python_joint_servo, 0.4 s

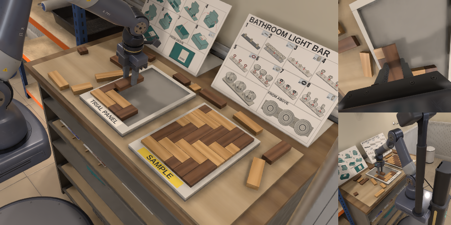R joints 10 35 90 7 56 -14, 497 -50 75, 0 11 -99, 0 -99 -11, 34. Torso joints 526. Base. Camera -100 -798 741, 56 51 -65, 72 -69 8
arm.servo_j([0.168, 0.613, 1.574, 0.129, 0.973, -0.239])
arm.gripper.move(0.034)
torso.move(0.526)
base.move(0.000, 0.000, 0.000)

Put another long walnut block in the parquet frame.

arm.servo_j([0.174, 0.652, 1.591, 0.155, 0.929, -0.260])
arm.gripper.move(0.000)
